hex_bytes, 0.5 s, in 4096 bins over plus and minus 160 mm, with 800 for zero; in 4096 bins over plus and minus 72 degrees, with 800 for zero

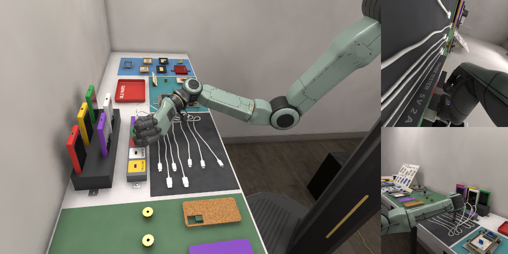R -148 473 547, -92 34 -18, 17 -7 -98, 12, tips 22 35 129, 23 79 131, 8 52 88, -14 48 80. Base. Camera 532, 5 61 79, 100 -9 0

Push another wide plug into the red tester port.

8098197A6800800800E3D80D8087FB800800800800800800800800800800800800
